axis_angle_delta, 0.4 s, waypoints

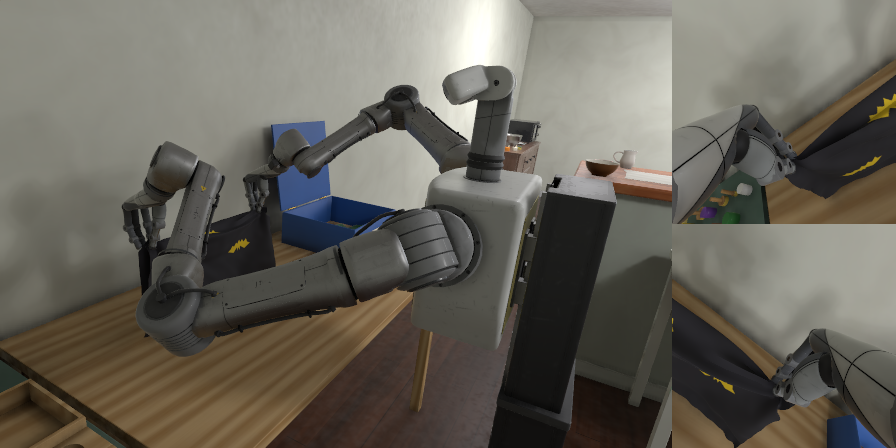R 734 -186 1039, 3 -1 -100, 100 4 3, 0, tips 17 41 135, 26 53 135, 5 52 135, -11 51 131. L 736 201 1038, 3 0 -100, -100 4 -3, 0, tips 16 -38 135, 26 -53 135, 7 -55 136, -11 -51 131. Base. Camera -94 855 1426, 44 -84 -31, -87 -49 7

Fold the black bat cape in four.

right position: -0.3 0.0 -0.3; rotation: 0.24 0.97 -0.03 0.3; thumb: 0.7 4.4 -2.4; index: -0.9 -2.5 -1.3; middle: 0.1 -1.2 -0.6; ring: 0.0 0.1 0.1
left position: -0.4 0.0 -0.3; rotation: 0.24 0.97 -0.02 0.3; thumb: 0.6 -4.5 -2.3; index: -0.8 2.4 -1.3; middle: -0.1 1.5 -0.8; ring: 0.0 0.0 0.0
